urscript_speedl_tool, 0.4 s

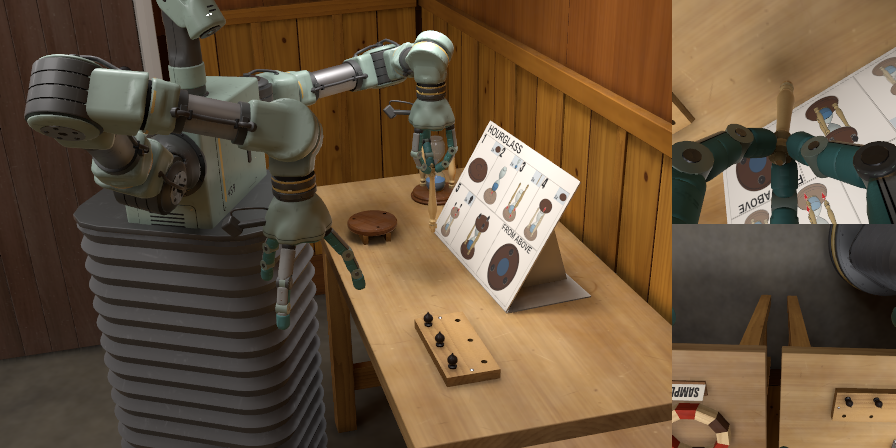R -82 591 1069, 0 100 0, 29 0 96, 142, tips 0 -82 147, 71 41 147, -71 41 147. L 164 653 1691, 0 100 0, -19 0 98, 8, tips 0 10 145, 12 -7 145, -10 -6 145. Base. Camera 1710, -2 42 91, 100 6 0

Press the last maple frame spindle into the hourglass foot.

speedl(in_tool([0.000, 0.001, 0.000, 0.00, 0.00, 0.00]), a=5) # right
rq_move(0) # right
set_thumb([0.000, 0.000, 0.000]) # right
set_index([0.000, 0.000, 0.000]) # right
set_middle([0.000, 0.000, 0.000]) # right
speedl(in_tool([-0.066, 0.223, 0.037, -0.01, 0.00, -0.30]), a=5) # left
rq_move(200) # left
set_thumb([0.000, 0.000, 0.000]) # left
set_index([0.000, 0.000, 0.000]) # left
set_middle([0.003, -0.001, -0.002]) # left
set_base([0.000, 0.000, 0.000])
